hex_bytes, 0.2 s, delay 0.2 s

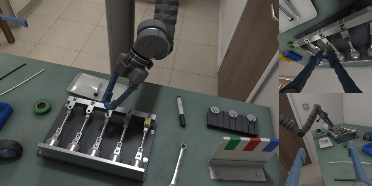R -478 579 774, 87 8 -48, -48 2 -87, 124. L -72 610 463, -49 80 -33, 59 3 -81, 14. Camera 738, 3 77 64, 100 -4 0

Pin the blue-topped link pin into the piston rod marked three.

80080080080080080000087780889F800800800F00
